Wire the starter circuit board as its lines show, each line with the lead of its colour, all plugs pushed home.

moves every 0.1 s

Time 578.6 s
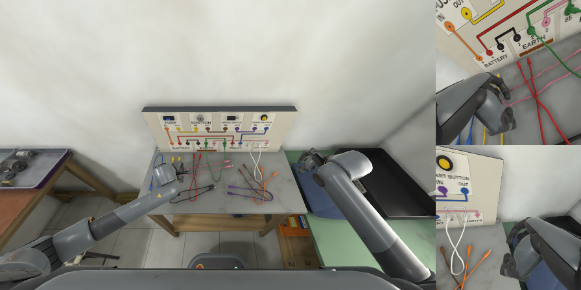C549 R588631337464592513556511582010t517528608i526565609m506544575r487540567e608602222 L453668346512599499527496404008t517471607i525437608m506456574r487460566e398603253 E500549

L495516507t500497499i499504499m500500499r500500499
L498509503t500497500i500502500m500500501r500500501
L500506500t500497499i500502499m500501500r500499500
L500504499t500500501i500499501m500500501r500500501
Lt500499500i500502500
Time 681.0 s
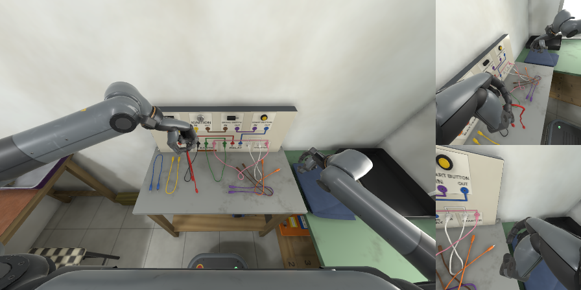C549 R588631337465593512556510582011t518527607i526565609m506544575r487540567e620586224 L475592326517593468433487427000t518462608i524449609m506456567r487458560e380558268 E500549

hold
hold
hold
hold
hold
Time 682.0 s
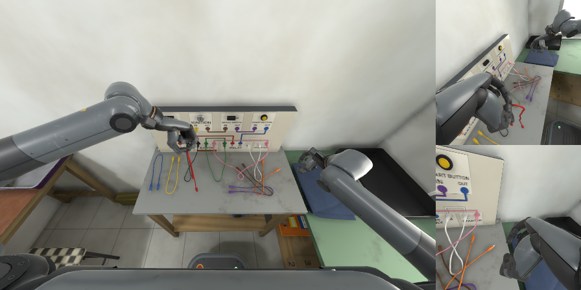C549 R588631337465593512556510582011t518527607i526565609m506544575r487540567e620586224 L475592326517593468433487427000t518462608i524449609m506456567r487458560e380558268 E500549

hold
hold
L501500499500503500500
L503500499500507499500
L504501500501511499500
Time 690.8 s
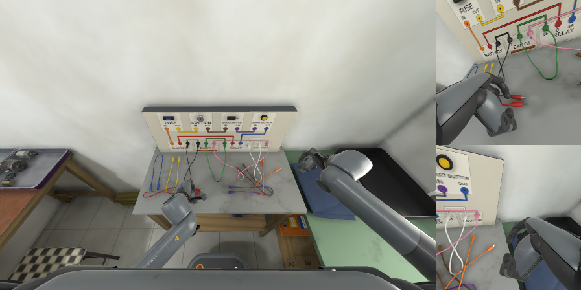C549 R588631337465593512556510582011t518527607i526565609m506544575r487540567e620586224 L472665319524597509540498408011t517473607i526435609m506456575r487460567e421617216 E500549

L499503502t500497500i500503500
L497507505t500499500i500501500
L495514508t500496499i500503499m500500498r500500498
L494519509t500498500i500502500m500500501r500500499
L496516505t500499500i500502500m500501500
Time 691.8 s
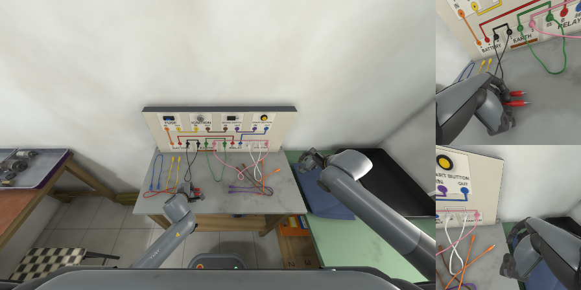C549 R588631337465593512556510582011t518527607i526565609m506544575r487540567e620586224 L470674323524597509540499408001t518467606i525442607m506456573r487460565e422618219 E500549

Li500497502m500500501r500500501
Li500495503r500500502
hold
Li500497502
hold
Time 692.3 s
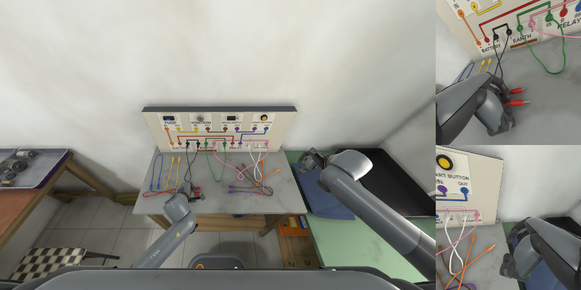C549 R588631337465593512556510582011t518527607i526565609m506544575r487540567e620586224 L470674323524597509540499408005t518468607i525438609m506457575r487460567e422618219 E500549

Li500498501
hold
hold
Li500499500
hold
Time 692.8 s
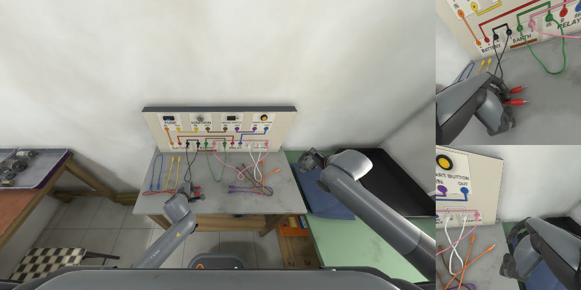C549 R588631337465593512556510582011t518527607i526565609m506544575r487540567e620586224 L470674323524597509540499408005t518469607i525438609m506457575r487460567e422618219 E500549

hold
hold
Lt500500501i500500501
Lt500496501i500505500
L500502500
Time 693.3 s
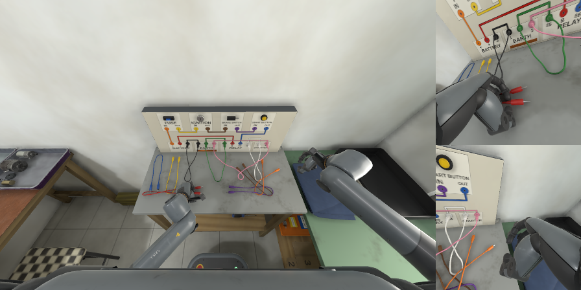C549 R588631337465593512556510582011t518527607i526565609m506544575r487540567e620586224 L470674323524597509540499408002t518467608i525440610m506457575r487460567e422618219 E500549

Li500506499
Lt500498500i500506499
Lt499498500i499505500
Lt499497500i499505500
Lt500501500i500501500
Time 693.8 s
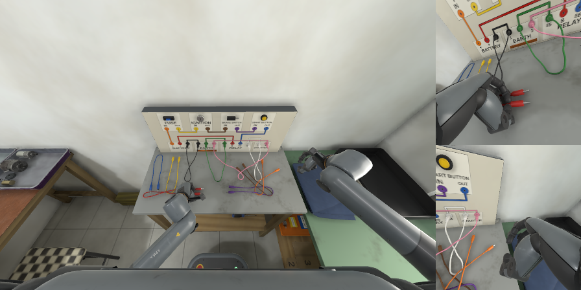C549 R588631337465593512556510582011t518527607i526565609m506544575r487540567e620586224 L470674323524597509540499408000t517464607i525446610m506457575r487460567e422618219 E500549

Lt501496498i500505497m500500498r500500498
Lt501492497i499508495m500500497r500500497
Lt501491496i499509495m500500497
L500502499m500500497r500500497
Lm500500497r500500497
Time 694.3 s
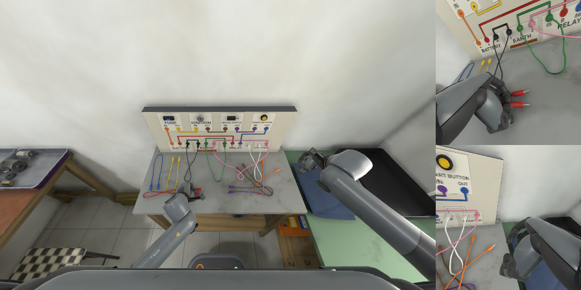C549 R588631337465593512556510582011t518527607i526565609m506544575r487540567e620586224 L470674323524597509540499408000t517462607i524448608m506456571r487460563e422618219 E500549

Lm500500497r500500497
Lm500500497r500500497
hold
Lt502492497m500500497r500499497
hold
hold
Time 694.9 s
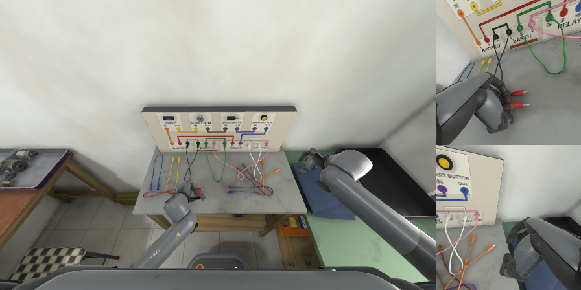C549 R588631337465593512556510582011t518527607i526565609m506544575r487540567e620586224 L470674323524597509540499408000t517462607i524447609m506456566r487459558e422618219 E500549

Li499509495m500499498r500499499
hold
L500500499
L500496499
L500490499t502494497i500507496r500499499
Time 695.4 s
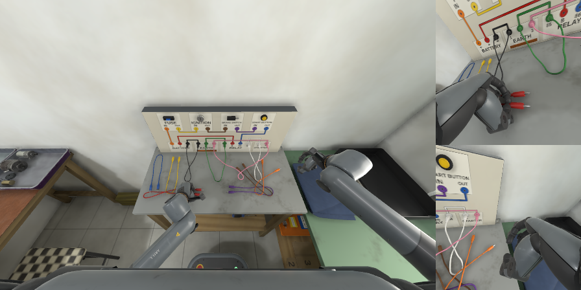C549 R588631337465593512556510582011t518527607i526565609m506544575r487540567e620586224 L470673322524597509540498408000t516462607i524448609m506455564r487458557e422618218 E500549

L499483501500499500500t502497499i500504498m500500501r500500501
L497477505500495498500m500500503r500501502e501501502
L494474511499487497500e509505506
L490476519499480495500m500501503r500501503
L487482524499474494500
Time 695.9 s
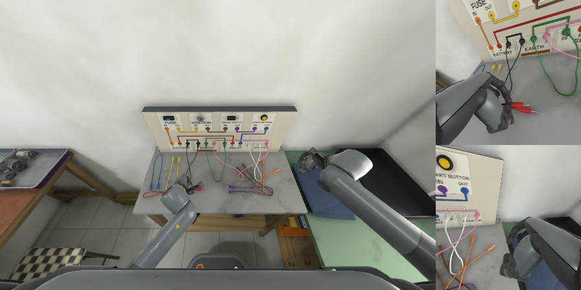C549 R589631337465593512556510582011t518527607i526565609m506544575r487540567e620586224 L468661327527595513556495417000t516463608i524448609m506456567r487459559e426619221 E500549

L486488526499470493500t502495498i500505497e530510519
L486492527500469493500t502494497e516507528
L485493527501470493500t502493497i500506496m500499499r500499499e504504534
L485494527501470493500e502502535
L485494527502470494500t502492496i500507495m500499498r500499498e500499537
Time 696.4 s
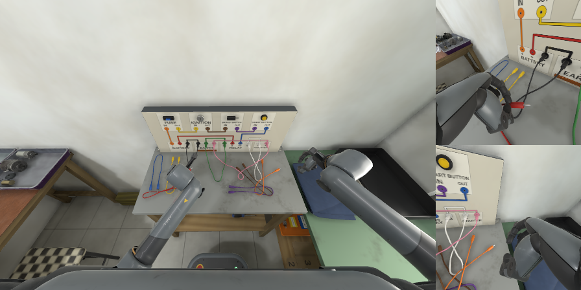C549 R588631337465593512556510582011t518527607i526565609m506544575r487540567e620586224 L459656342528591530591485461000t516462607i524448609m506456567r487458560e434623236 E500549

L486494527503470494500e502497537
L487495527504470494500t502491496i499509495m500500498r500500498e502496537
L487495527505469495500t502495498i500506497e501493539
L485496529505469496500t502497499i500504498m500501501r500500501e509493537
L486498532505470496500e521492535
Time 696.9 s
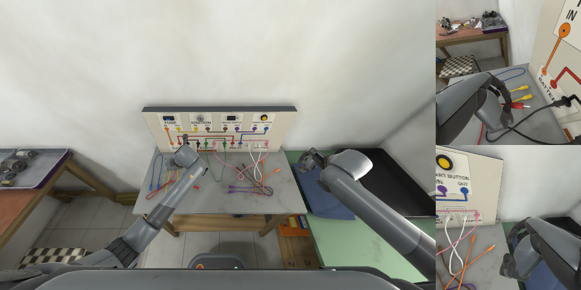C549 R588631337465593512556510582011t518527607i526565609m506544575r487540567e620586224 L451653359513585551596475516000t516463608i524448609m506456565r487458558e436620257 E500549

L489503532505474496500t502496498m500500503r500501503e522491533
L492511530504481498500
L495516524503489499500
L498515517502495500500
L499511509
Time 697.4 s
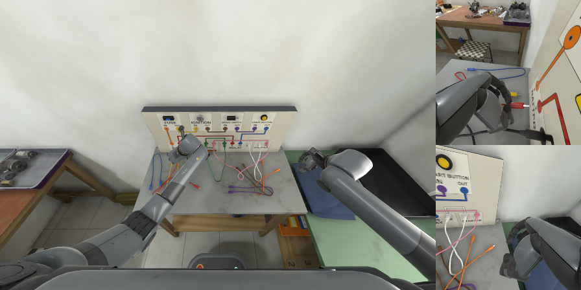C549 R588631337465593512556510582011t518527607i526565609m506544575r487540567e620586224 L446658374499581558585470543000t516463608i524448609m506456568r487459561e445615271 E500549

L500504503
L500501500m500501501r500500501
hold
hold
L499499503498500499500
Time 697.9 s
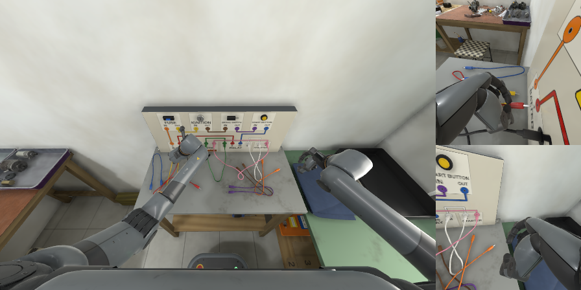C549 R588631337465593512556510582011t518527607i526565609m506544575r487540567e620586224 L446660375499581558585470543000t516463608i524448609m506457569r487459562e445614272 E500549

L499498505496500499500
L500498505496500499500
L500499504497500500500
L499499504
L500498503
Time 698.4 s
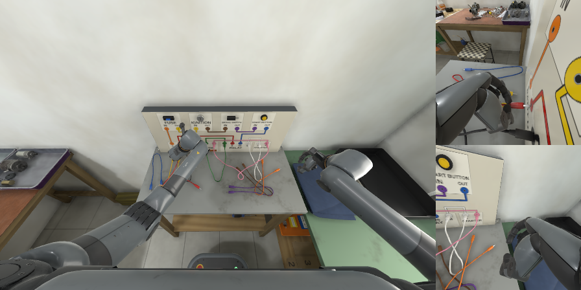C549 R588631337465593512556510582011t518527607i526565609m506544575r487540567e620586224 L446659377500584554585472545000t516463608i524448609m506457569r487459562e446612276 E500549

L500498502
L500496502
L500494501
L500493500502499500500
L499492500503499500500
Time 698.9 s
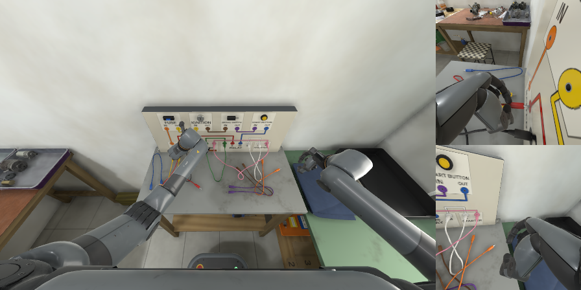C549 R588631337465593512556510582011t518527607i526565609m506544575r487540567e620586224 L446657377500583555584471545000t516463608i524448609m506457569r487459562e446612277 E500549

L500492501503500500500
L500492503t502494498i499506497m500500499r500500499
L500492504502500500500
Lt503493497i500507496m500499498r500500498
Lt503492496i499508495r500499498
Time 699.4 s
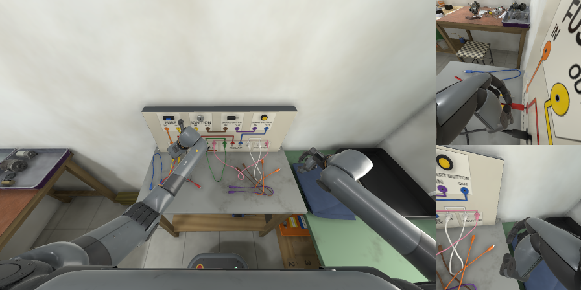C549 R588631337465593512556510582011t518527607i526565609m506544575r487540567e620586224 L446653378500582557584469544000t515463608i524447610m506456567r487459560e446612276 E500549

hold
hold
Lt503495497i500505497
hold
Lm500501501r500501501
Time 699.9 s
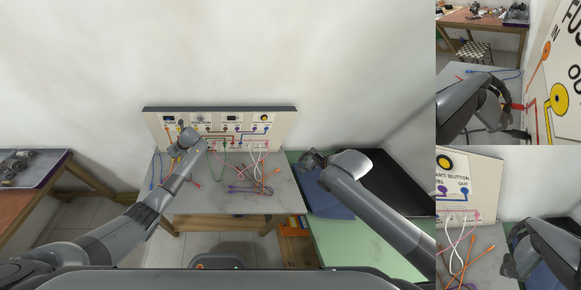C549 R588631337465593512556510582011t518527607i526565609m506544575r487540567e620586224 L446653378500582558584469544000t515463608i524448609m506456567r487458559e446612276 E500549

hold
hold
hold
Lm500500501r500500501
L501499502
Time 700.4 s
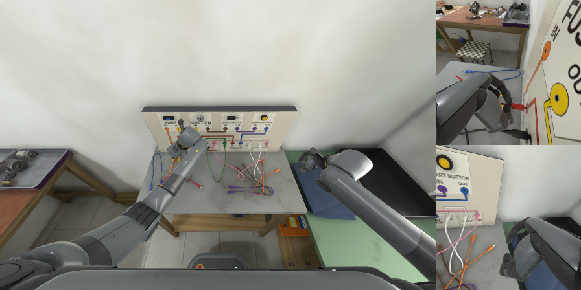C549 R588631337465593512556510582011t518527607i526565609m506544575r487540567e620586224 L446653378500582558584469544000t515463608i524448609m506457568r487459561e446612276 E500549

L501499505
L501500508
L501500512501501500500
L502499514
L502499513
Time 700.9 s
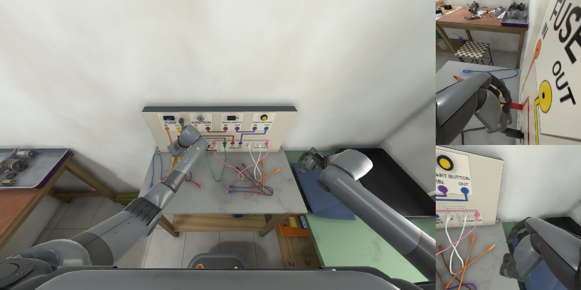C549 R588631338465593512556510582011t518527607i526565609m506544575r487540567e620586224 L446654382500582557584470544000t513461607i525445610m506456569r487459561e447611279 E500549

L501499511t504495498i499509496
hold
Lt505494498i499510495m500499498r500500499
hold
Lt505493498i499511494m500499498r500499498
L501499508t505495498i499510495m500500499
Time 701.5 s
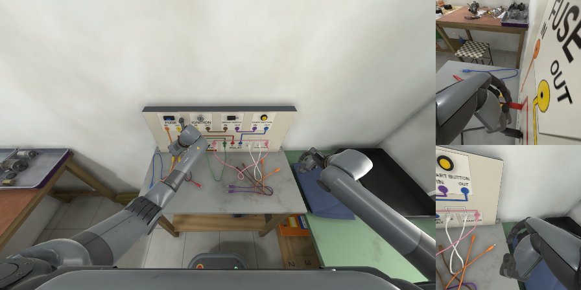C549 R588630338465593512556510582011t518527607i526565609m506544575r487540567e620586225 L446654382500582558584469544000t513461606i525445610m506455567r487459560e447610281 E500549

L501499504t505501500i500502497m500501503r500501502
L501499501t504509502i501493498m500501507r500501505
Lt504512501i501490499m500501508r500501506
L501499502t504513502i501489500m500500505r500501505
Lt502508501i500494501
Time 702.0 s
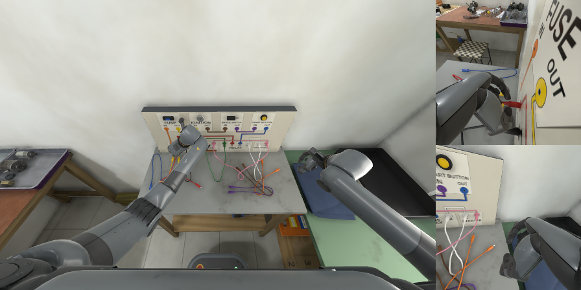C549 R588631337465593512556510582011t518527607i526565609m506544575r487540567e620586224 L446653381500581558585469543008t517471608i525436609m506457574r487460565e446611279 E500549

R499500500 L499500499t500502500i500498500
hold
L499499498i500501500
L499495496t500499500
L500490493
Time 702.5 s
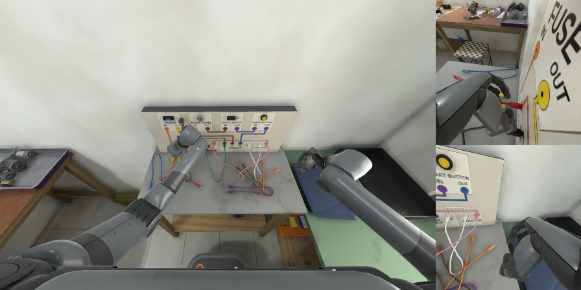C549 R588631337465593512556510582011t518527607i526565609m506544575r487540567e620586224 L446652380500581558585469543011t517473608i526435609m506457575r487460567e446611278 E500549

L502485490500502500500e493504493
R500499499 L503483486499508500500
L504486480499516501500
L507491477499524502500
L509497477498529502500
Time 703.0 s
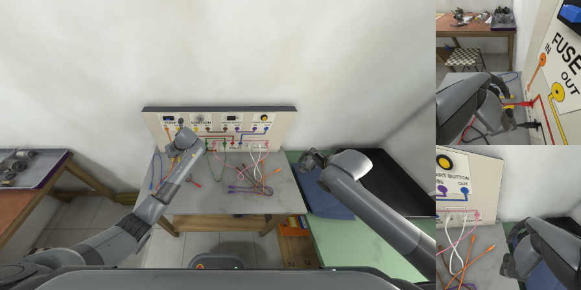C549 R588631337465593512556510582011t518527607i526565609m506544575r487540567e620586224 L449645371512582555593471523010t517472608i526435609m506457575r487460567e439616267 E500549

R500500500 L509501479498530502500e472508471
L509504480499531502500e470504472
L510506481499531502500e471501474
L510507482499531502500e471498476
L509507482499531502500e471495479
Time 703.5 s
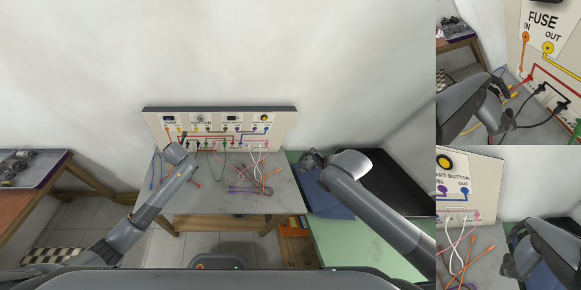C549 R588631337465593512556510582011t518527607i526565609m506544575r487540567e620586224 L455648360536585538591476467010t517472608i526435609m506457575r487460567e424618253 E500549

L509507482500531502500e471493481
L510507482500531502500e471490484
L510506482500531503500e472488488
L510506482501531503500e472486491
L510507483501530502500e473484495
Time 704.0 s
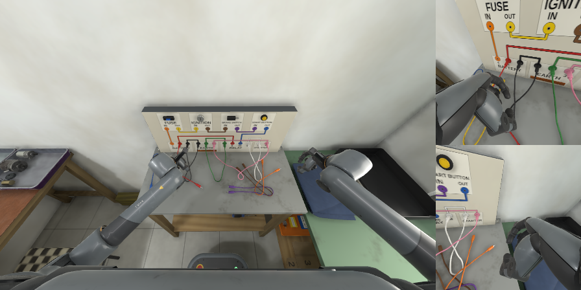C549 R588631337465593512556510582011t518527607i526565609m506544575r487540567e620586224 L461652349547588512558480421010t517472608i526435609m506457575r487460567e408612245 E500549

L510507483501531502500
L510507483501531502500
L510507483501531501500
L511509483502531501500
L511511485502529501500
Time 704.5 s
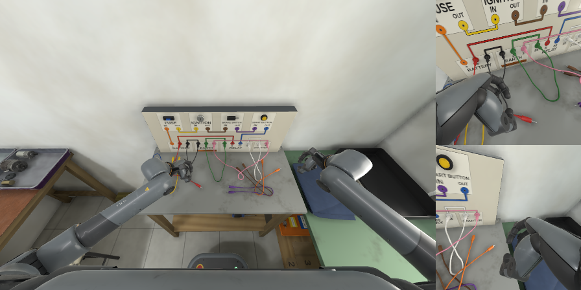C549 R588631337465593512556510582011t518527607i526565609m506544575r487540567e620586224 L468656338543590487504484401010t517472608i526435609m506457575r487460567e395602246 E500549

L509514487502525501500
L506516490501519501500
L503517495500510501500
L501513499500504500500
L501507500
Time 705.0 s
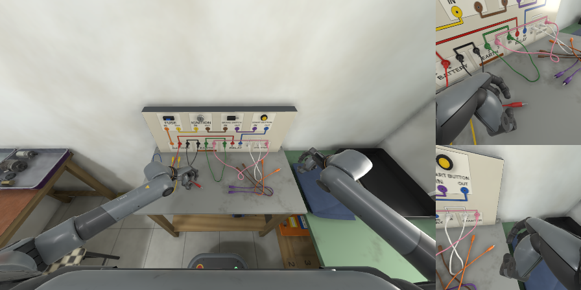C549 R588631337465593512556510582011t518527607i526565609m506544575r487540567e620586224 L470665333536590476475485404010t517472608i526435609m506457575r487460567e393599251 E500549

hold
hold
L500503501500499500500t500499500i500502500
L501508503t500500499i500501500
L503515505501498501500t500497499i500504499m500500499r500499499
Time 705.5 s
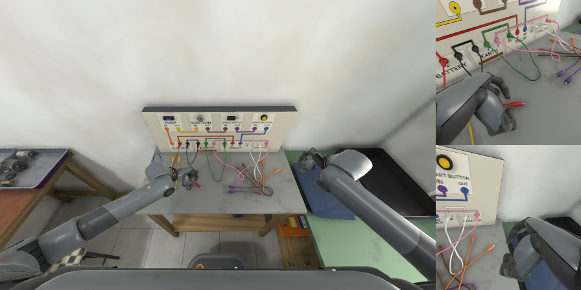C549 R588631337465593512556510582011t518527607i526565609m506544575r487540567e620586224 L471667334536590477475485404009t517472608i525436609m506457575r487460567e394600251 E500549

L504520507t500497500i500503500m500499500r500499500
L502518504t500498500i500503499
L500510501t500500501i500501500m500500501r500500501
L500505500t500500499i500502500
L500504499t500497498i499505498m500500498r500500498
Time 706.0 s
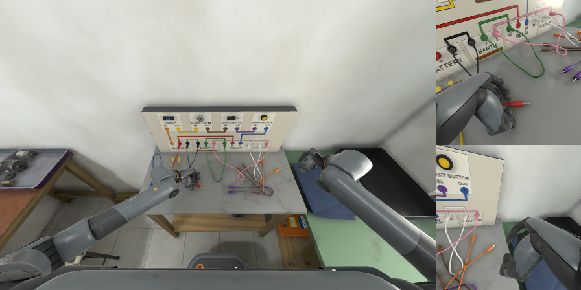C549 R588631337465593512556510582011t518527607i526565609m506544575r487540567e620586224 L472674336536591478477486404006t517470607i525440608m506456575r487460567e398603252 E500549

L499504499t501492497i500508497m500500497r500500497
Lt500500501i500497501m500500501r500500501
Li501494503m500500502
Li501492504
Lt499503502i500494503r500500502
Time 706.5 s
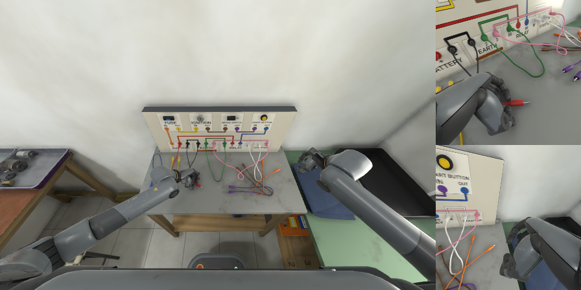C549 R588631337465593512556510582011t518527607i526565609m506544575r487540567e620586224 L472674336536591479477486404003t518467607i525441607m506456575r487460566e398603252 E500549

Lt499503502i501494503
hold
Li500495503
Li500495503
hold
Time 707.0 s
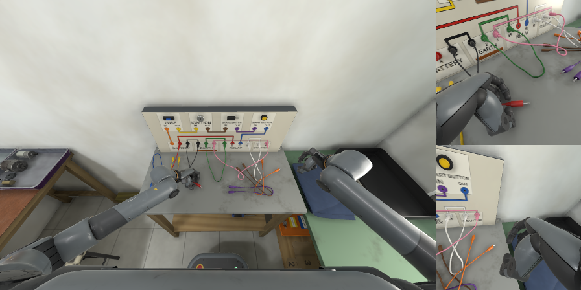C549 R588631338465593512556510582011t518527607i526565609m506544575r487540567e620586224 L472674336536591479477487404005t517469608i525439609m506456575r487460567e398603252 E500549

Lt499498501i500499502
L500504499t500495500i500504501
Lr500500499
Li500505500
L499504498t500497500i500505500
Li500505500
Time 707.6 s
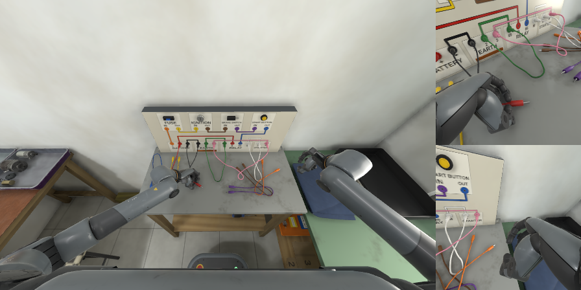C549 R588631337465593512556510582011t518527607i526565609m506544575r487540567e620586224 L472674336536591479477487404000t518464607i525444609m506456575r487460566e398603252 E500549

Lt499497500i500501500
Lt500498499i500503498m500500499
Lt500495497i499507496m500500497r500500498
Lt501492496i499510495r500500497
Lm500500497
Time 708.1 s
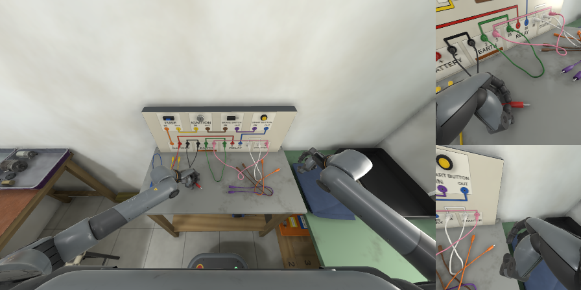C549 R588631337465593512556510582011t518527607i526565609m506544575r487540567e620586224 L472674336536591479477486404000t517463606i525447608m506456573r487460565e398603252 E500549

Lm500500497r500500497
Lm500500497r500500497
L499499499t502492497m500500497
L499494499m500500497r500500497
L499487500499499500500t502493498m500500497
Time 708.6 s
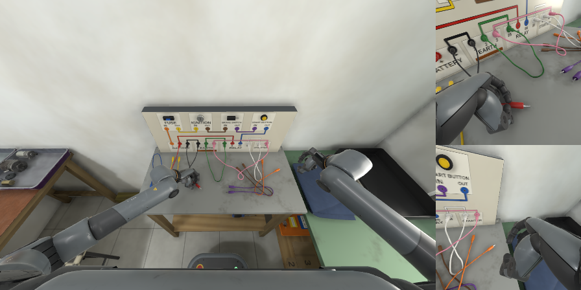C549 R588631337465593512556510582011t518527607i526565609m506544575r487540567e620586224 L472673336535591478477486404000t517463607i524447609m506456568r487460561e397603252 E500549

L501481500499498500500t501496498i499505497m500500497r500499497
L505474502497494501500t501496499m500500497
L510470505493488502500i500504498e504501509
L516472508489481503500r500499499
L520477510486476504500t502495498i500505497
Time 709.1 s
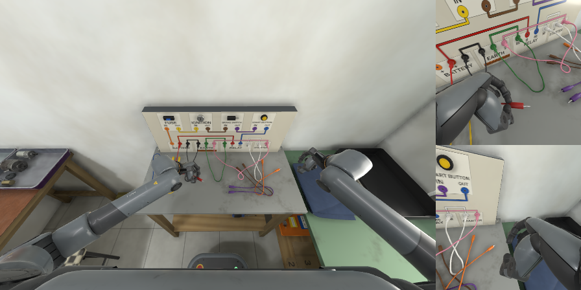C549 R588631337465593512556510582011t518527607i526565609m506544575r487540567e620586224 L476659338538589476496475403000t516463607i524447609m506456564r487459558e399604255 E500549

L522482512484474503500t502494497i500506496m500499499r500499499
L522485512484473501500t502493497i499507496
L522488511484473500500t502492496i499508495
L521490511485473499500t502491496i499509495
L521492511485474497500i499509494
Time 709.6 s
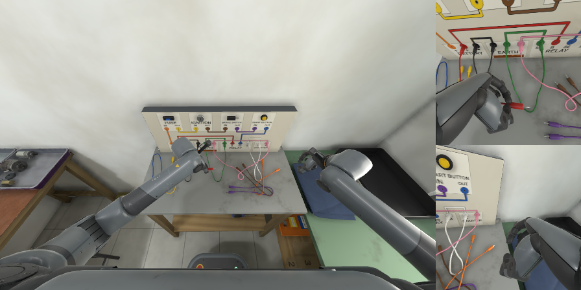C549 R588631337465593512556510582011t518527607i526565609m506544575r487540567e620586224 L488651344551582473542449425000t516462607i524448609m506455563r486458557e417610267 E500549

L522493511485473496500
L522494510486473495500t503491496r500499500e530503514
L521494510487474493500
L521494511488474492500
L521494511488473491500e522500507
